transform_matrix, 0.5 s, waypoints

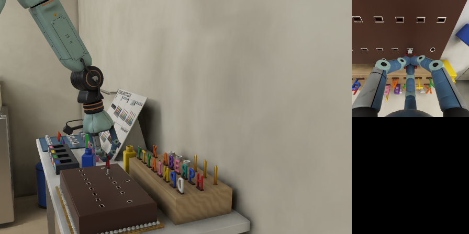R 411 91 124, 20 2 -98, 47 87 11, 2, tips 0 -8 145, 7 4 145, -9 5 146. Base. Camera 175 -924 433, 42 89 -17, 91 -42 2
matrix: -0.858 0.474 0.200 0.411 0.487 0.873 0.020 0.091 -0.165 0.115 -0.980 0.124; gripper: 0.002; thumb: 0.000 -0.008 0.145; index: 0.007 0.004 0.145; middle: -0.009 0.005 0.146
base: 0.000 0.000 0.000

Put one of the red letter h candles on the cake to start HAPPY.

matrix: -0.858 0.474 0.200 0.411 0.487 0.873 0.020 0.091 -0.165 0.115 -0.980 0.118; gripper: 0.000; thumb: 0.000 -0.006 0.144; index: 0.005 0.003 0.144; middle: -0.005 0.003 0.144
